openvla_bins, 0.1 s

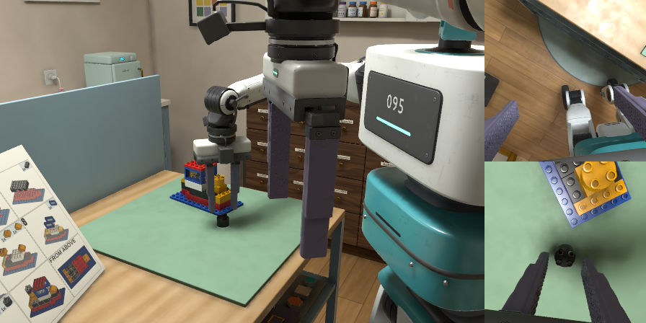R -47 106 1069, 0 94 33, 96 -9 27, 45. L 56 56 477, 0 94 33, -17 -32 93, 128. Base. Camera 1354, 0 -94 -33

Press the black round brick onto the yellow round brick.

128 131 129 128 128 128 89 128 128 128 128 128 128 255 128 128 128
